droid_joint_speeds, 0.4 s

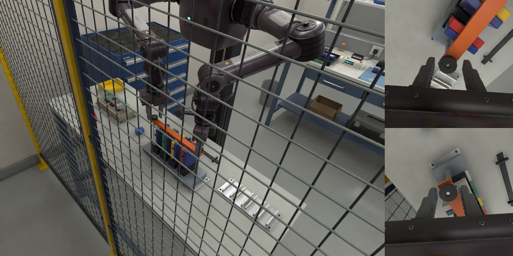R joints 85 -1 -107 80 -73 -2 105, 430 69 1028, 0 0 -100, -92 40 0, 38. L joints 95 63 -119 105 -65 -4 -110, 431 324 1028, 0 0 -100, -87 -50 0, 45. Torso joints 927. Base. Camera 975 728 1651, -60 -50 -62, -69 72 9

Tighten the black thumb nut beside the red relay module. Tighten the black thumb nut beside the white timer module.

[0.15, 0.00, -0.05, 0.09, 0.03, 0.12, 0.09, 0.56, 0.08, 0.03, 0.03, 0.05, -0.10, 0.04, 0.03, 0.57, 0.001, 0.000, 0.000, 0.000]
